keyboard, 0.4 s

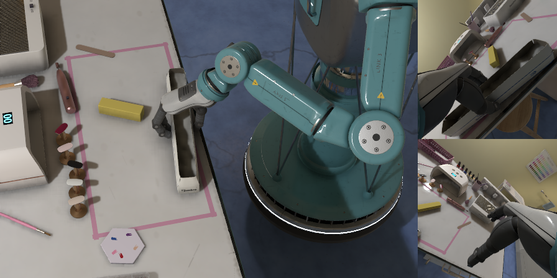R -103 854 1179, 0 100 0, -99 0 -14, 96, tips 15 -12 123, 21 106 124, 4 106 125. L -29 1089 901, 0 100 0, 99 0 10, 40, tips 15 -17 124, 21 -72 126, 4 -72 125. Camera 1112, 2 78 63, 100 -3 0

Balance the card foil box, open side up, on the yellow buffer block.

L> a2 r27 x15
